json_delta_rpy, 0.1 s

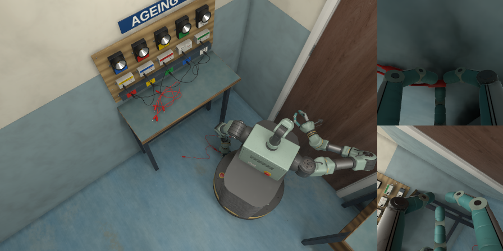R 452 -58 707, 61 79 0, 0 0 -100, 22, tips 0 -19 146, 16 9 146, -16 9 146. L 173 315 15, -4 0 -100, 62 -79 -3, 13, tips 0 15 132, 12 -6 131, -14 -8 132. Base. Camera -677 39 2298, 36 28 -89, 55 -83 -3

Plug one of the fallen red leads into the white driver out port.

{"left": {"position": {"x": 1.5, "y": 0.6, "z": 3.3}, "rotation": {"roll": 0.1, "pitch": 1.1, "yaw": 0.0}, "grip": 0.00}}
